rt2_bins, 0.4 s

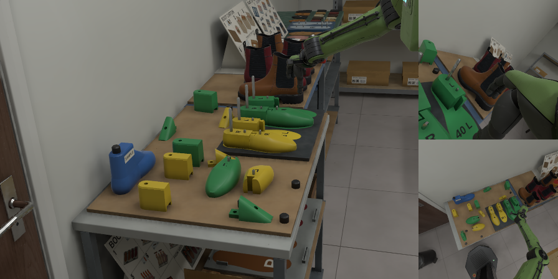R 330 -725 158, 8 -30 -95, 30 -90 31, 78, tips 15 0 125, 24 93 126, 6 93 125, -10 40 67. Base. Camera 354 1056 746, 15 -90 -41, -99 -13 -7

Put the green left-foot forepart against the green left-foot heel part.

0 128 177 121 146 122 182 49 128 128 128 128 128 128 128 128 128 128 128 128 128 128 128
